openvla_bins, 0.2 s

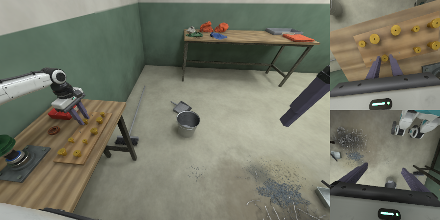R 361 34 283, 0 72 70, -98 -14 15, 128. L -438 52 660, 0 72 70, -21 68 -70, 32. Base. Camera 546, 0 -72 -70

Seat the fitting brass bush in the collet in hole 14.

128 128 128 128 128 128 255 128 128 128 128 128 128 1 128 128 128
